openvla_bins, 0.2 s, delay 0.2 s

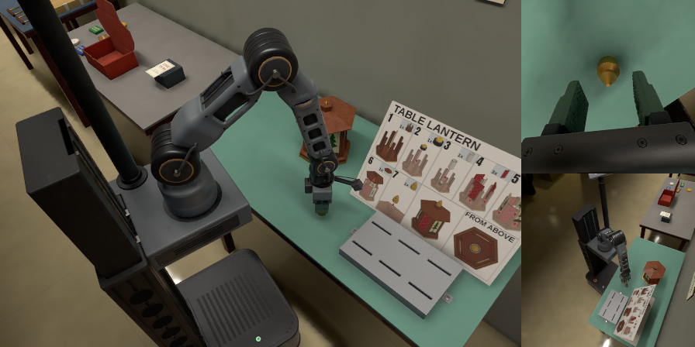R 183 83 1131, 10 66 74, -5 75 -66, 53. Base. Camera 1754, -11 -66 -74

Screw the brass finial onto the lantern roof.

130 137 138 129 128 129 117 128 128 128
